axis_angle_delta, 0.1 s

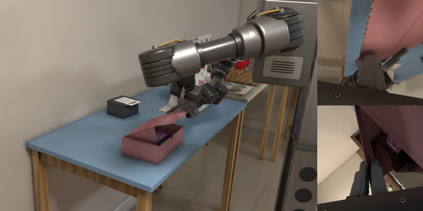R 429 -6 127, 67 68 -29, -49 11 -87, 6. L 359 43 183, 0 -55 -84, 96 -22 15, 0. Base. Camera 209 1336 629, 19 -93 -33, -98 -21 5

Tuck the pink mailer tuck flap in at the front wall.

right position: 0.1 0.0 0.1; rotation: 0.99 -0.03 -0.11 0.6; gripper: 0.0
left position: -0.4 0.2 -2.4; rotation: 0.37 0.88 -0.31 0.2
base: 0.0 0.0 0.0
